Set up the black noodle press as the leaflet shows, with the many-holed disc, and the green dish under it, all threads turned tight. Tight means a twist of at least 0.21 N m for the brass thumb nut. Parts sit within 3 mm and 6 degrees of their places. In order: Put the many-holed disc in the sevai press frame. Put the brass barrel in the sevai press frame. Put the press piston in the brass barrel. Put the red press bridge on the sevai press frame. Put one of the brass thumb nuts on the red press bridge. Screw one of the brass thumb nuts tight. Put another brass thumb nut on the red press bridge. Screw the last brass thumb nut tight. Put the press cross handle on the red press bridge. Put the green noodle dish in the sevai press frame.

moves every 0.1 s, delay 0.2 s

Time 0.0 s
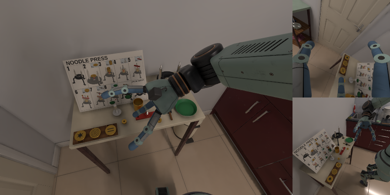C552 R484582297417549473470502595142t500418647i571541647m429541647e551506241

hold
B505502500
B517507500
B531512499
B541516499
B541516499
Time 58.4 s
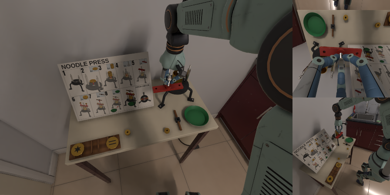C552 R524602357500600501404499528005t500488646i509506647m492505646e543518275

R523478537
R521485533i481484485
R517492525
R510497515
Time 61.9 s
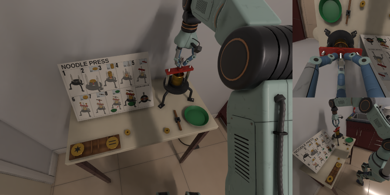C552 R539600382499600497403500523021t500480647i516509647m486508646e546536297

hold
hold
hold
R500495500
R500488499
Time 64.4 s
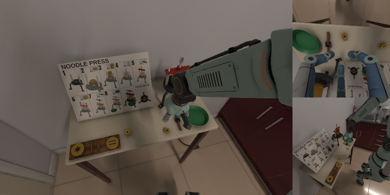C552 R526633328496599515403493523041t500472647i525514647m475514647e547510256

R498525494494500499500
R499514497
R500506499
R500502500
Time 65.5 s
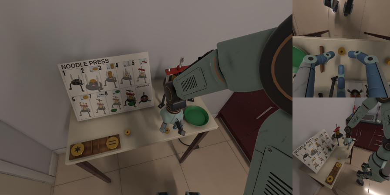C552 R525647324500600501403500524041t500472647i525514647m475514647e542517272

R499518500
R500520500
R500517500
R500511500500500500500
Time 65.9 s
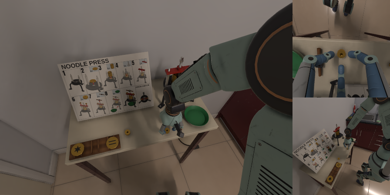C552 R524653324500600500403500524041t500472647i525514647m475514647e541520277

R500506499
R500502500
hold
hold
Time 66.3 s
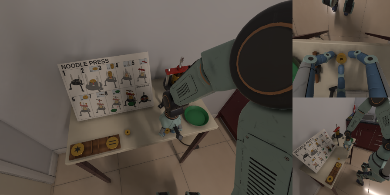C552 R524658324500600500403500524041t500472647i525514647m475514647e539522281

hold
Rt500505500i495498500m505497500
hold
Rt500505500i495497500m505497500
Rt500505500i495497500m505497500
Rt500505500i495497500m505497500
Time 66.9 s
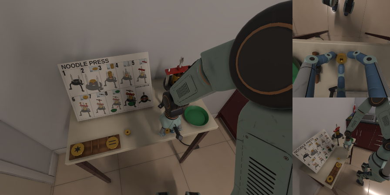C552 R524658324500600500403500524034t500475647i522513647m478512647e539522281

Rt500505500i495497500m505497500
Rt500499500i499499500
Rt500506497i492495495m508495495
Rt500512494i484491491m516491491
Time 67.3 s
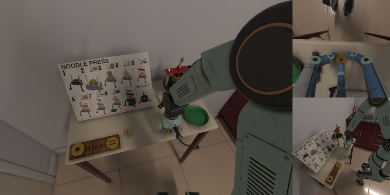C552 R524658324500600500403500524024t500480647i518510647m483510648e539522281

Rt500515493i482490489m518490489
R500499500t500512495i486492493m514493493
R500496500
R500489502
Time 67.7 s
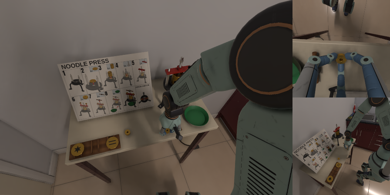C552 R524659324500600500403500524022t500481646i516510646m484509646e539522281

R500481505
R501473509
R501467515
R501462522t500512495i485491492m515492492
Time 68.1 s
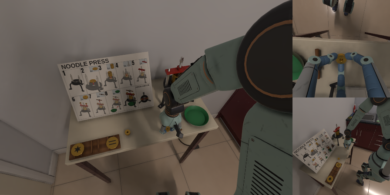C552 R524654325500600500403500524022t500481646i517510646m484509646e540520277

R500461527t500514494i483489491m517491491
R501461530t500515493i481488489m519489489
R501462532t500516492i480488488m520489488
R501463533
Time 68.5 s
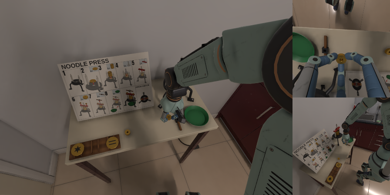C552 R525638334500600500403500524021t500481646i517510646m484509646e543517272

R501463534
R501464534
R501466533
R501466534
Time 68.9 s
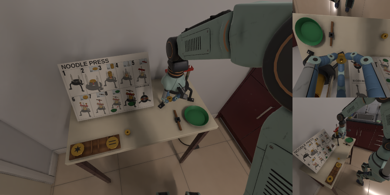C552 R525621348500600500403500524021t500481646i516510646m484509646e543518274

R501466535
R501468536
R501472535
R501480531
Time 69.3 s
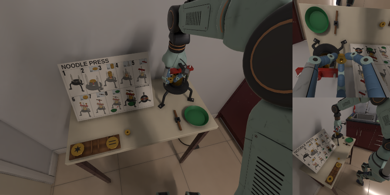C552 R526605363500600500403500523021t500481646i516510646m484509646e543522281

R501489524
R500496515
R500500507
R500502502
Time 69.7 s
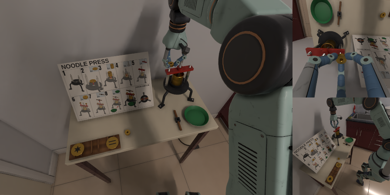C552 R526595376500600500403500523021t500481646i516510646m484509646e541530291

hold
hold
hold
hold
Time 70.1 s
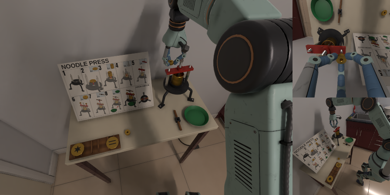C552 R526596378500600500403500523021t500481646i516510646m484509646e541531293

hold
R500504500
R499509500
R499514501
R500516500
R500513500t500513494i484489491m517490491
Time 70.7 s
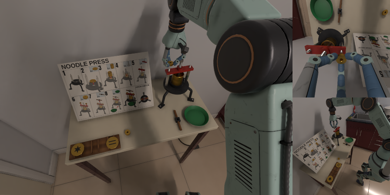C552 R526598378500600500403500523021t500481646i516510646m484509646e541531293

R500509500t500511496i487490493m514492493
R500506500
R500505500t500511495
Rm513492493
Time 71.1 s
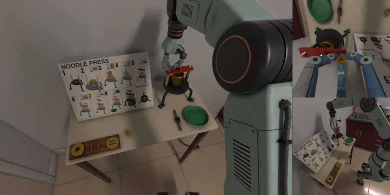C552 R526603378500600500403500523021t500481646i517509646m484509646e541532293

Rt500513493i484490491m515491491
Rt500515493i482489490m517490490
Rt500516492i480488488m519489488
R500502500500504500500m518489489
R500502500500523500500
R500501500500543500500m518488489
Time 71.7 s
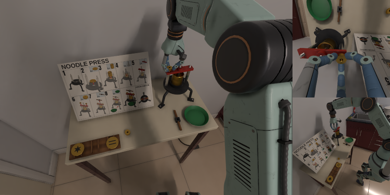C552 R526604378500600500403500523021t500481646i517509646m485509646e541532293

R500501500500551500500
R500501500500554500500
R499501500500555500500
R499501500500550500500
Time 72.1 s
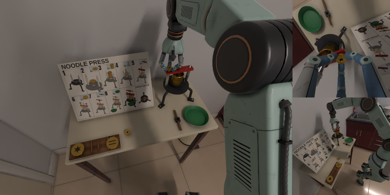C552 R526604378500600501428499569021t500481646i517509646m485509646e541532293

R499501500500531500500
R499501501500511500500t500512495i485492492m514491492
Rt500504499i495497498m505497498
Rt500499500i501500500m499501500
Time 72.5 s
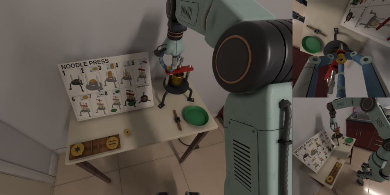C552 R526604378500600500487500599021t500481646i517509646m485509646e541532293

Rt500497500i503501500m498502500
Rt500497500i504502500m497502500
R500501500
Rt500499499
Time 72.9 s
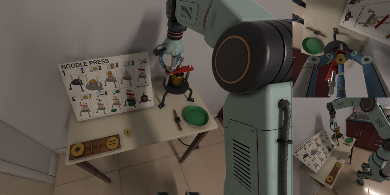C552 R526604378500600500489500599026t500477647i519509646m482510646e541532293

Ri501501500m498501500
R500500500500497500500t500495500i504503500m494504500
R500499500500481500500t500488501i510507500m489507500
R500498500500463500500
R500498500500452500500t500493500
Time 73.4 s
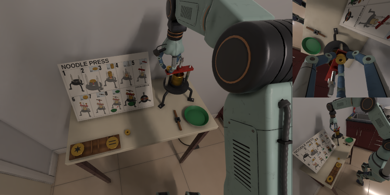C552 R526605378500600500487500599033t500475646i522512646m479512647e541532293

R500500500500447500500
R501501497502447500500
R502503494506450500500
R502504492512469501500
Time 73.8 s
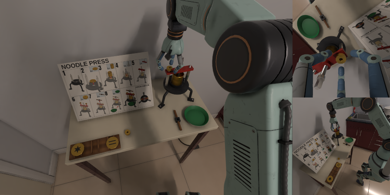C552 R526604378500600501428499570055t500464647i531518646m470518647e541532293

R502506492516489503500
R502508493517499504500
R501508494517501504500
R501507495517500504500
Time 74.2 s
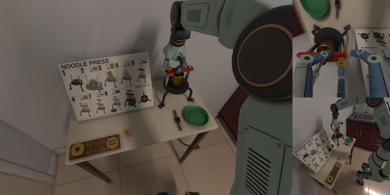C552 R527606376496599517404491527056t500464646i531518646m469518647e543523283

R501506495515500504500
R501504497509500502500
hold
hold
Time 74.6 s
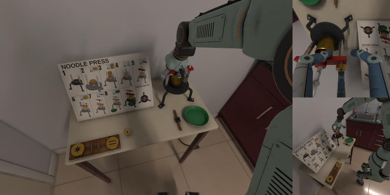C552 R527609374490591540405479524056t500464646i531518646m468518647e546516272

hold
R506499498m502498499
R511499496
R512499492m503497499
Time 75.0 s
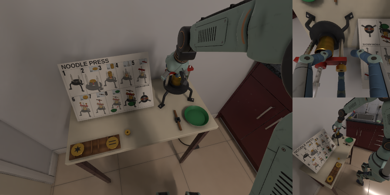C552 R527610374490590543405478523057t500464646i531518646m468519647e546516270

R510499489m505496499
R505498486m507495499
R499499485m509497498
R493499488m510498498
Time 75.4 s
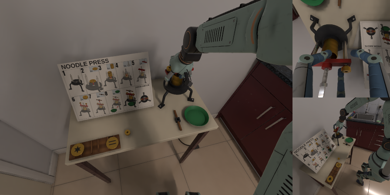C552 R532609371490590543405478523059t500464646i531518646m463519647e547514268

R489500491500500500500m509500499
R486500495
R484501500m504506501
R485502507m501509502
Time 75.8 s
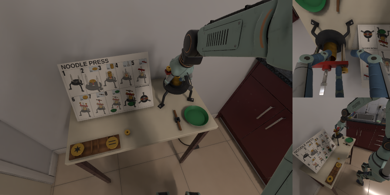C552 R530609367490590543406478524053t500464646i531518646m469509645e547513264

R489502512m497512503
R494503515m492515504
R501504516m488512504
R507502513m489509502
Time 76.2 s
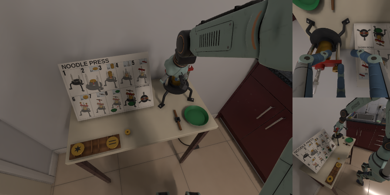C552 R525609368490590543406478524047t500464646i531518646m481513643e546513266

R510501508m493506501
R512499503m496502500
R512500499m498494500
R510499494m501493499
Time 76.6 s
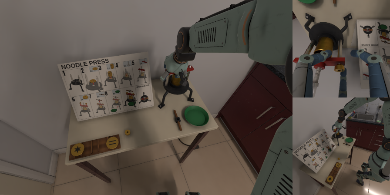C552 R527610373490590543405478524059t500464646i531518646m469527647e546515270

R509499490m504491499
R505498487m507491498
R499499486m510491498
R493499487m512494498
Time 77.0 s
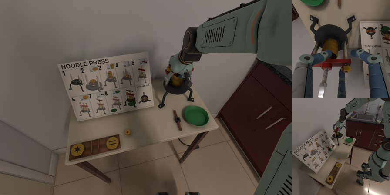C552 R532609371490590543405478524062t500464646i531518646m461523648e548514267

R489500490m511496498
R486500495m509500499
R484501500m506504500
R486501506m503508501
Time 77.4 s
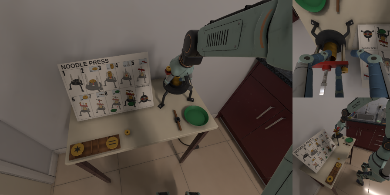C552 R530609367490590543406478524054t500464646i531518646m468509645e547513264

R489502511m498512503
R494504515m493514504
R499504516m488515505
R506503515m485511505
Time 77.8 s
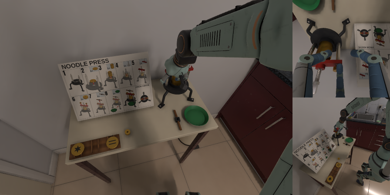C552 R525608368490590543406478524045t500464646i531518646m481509642e546513266

R510502510m487508503
R512500504m491503501
R513499499m496496500
R511499494m501493499
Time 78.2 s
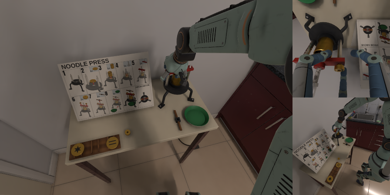C552 R527610373490590543405478524059t500464646i531518646m469526647e546515269

R508499490m505493499
R504499488m507492498
R499499486m509493498
R493499487m512494498
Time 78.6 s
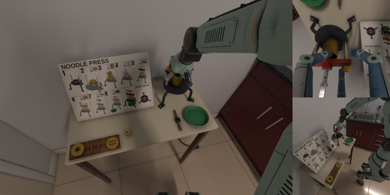C552 R532609371490590543405478524062t500464646i531518646m462523648e548514267

R488499490m511497498
R486500495m510500499
R484501500m508505500
R485502505m505508501
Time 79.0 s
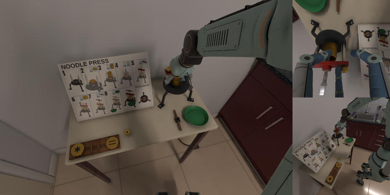C552 R530609367490590543406478524055t500464646i531518646m466508645e547513264

R489503511m500511502
R494504515m495512504
R499505516m490514505
R506504514m486511505
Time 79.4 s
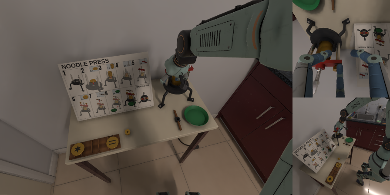C552 R525608368490590543406478524046t500464646i531518646m481509642e546513266

R510502510m486506503
R512499505m490501501
R513499499m494498500
R511499494m499499500
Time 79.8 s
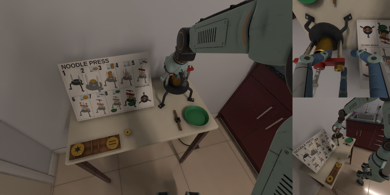C552 R527610373490590543405478524058t500464646i531518646m470526647e546515269

R508499490m501497500
R504499488m505494499
R499499486m508492499
R493499487m512493498
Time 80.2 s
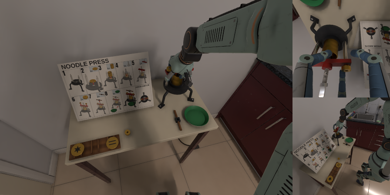C552 R532609371490590543405478524063t500464646i531518646m460526648e548514267

R489500489m515495498
R486500494m516500498
R484500499m517504498
R484501504m517509499
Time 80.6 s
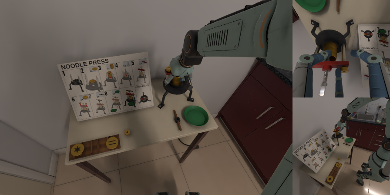C552 R530609367490590543406478525060t500464646i531518646m459511647e547513264

R486503509m512516501
R491504514m502517503
R498505516m494514504
R505503514m490511504
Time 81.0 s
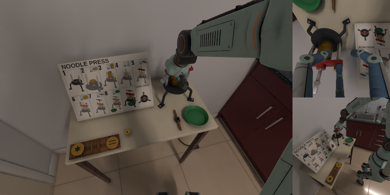C552 R525608368490590543406478525046t500464646i531518646m481509642e546513266

R509501509m491507502
R507500505m491502501
Rm493499501
R500500500m496497501
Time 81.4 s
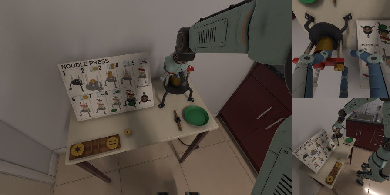C552 R527610373490590543405478524056t500464646i531518646m475527646e546515270

Rm498492500
hold
Rm502495499
R503500499m502494499
